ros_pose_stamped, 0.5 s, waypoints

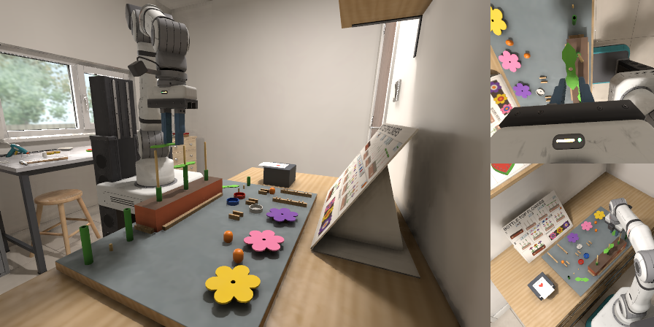R 373 -240 221, 0 -3 -100, -100 2 0, 25. Camera 748 -665 281, -39 90 -21, 91 40 2
pose: {position: {x: 0.3725, y: -0.2396, z: 0.2212}, orientation: {x: 0.700, y: -0.714, z: 0.010, w: 0.010}}
gripper: {position: 0.0248}

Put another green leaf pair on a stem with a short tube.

pose: {position: {x: 0.3507, y: -0.2490, z: 0.2108}, orientation: {x: 0.695, y: -0.719, z: 0.010, w: 0.009}}
gripper: {position: 0.0209}
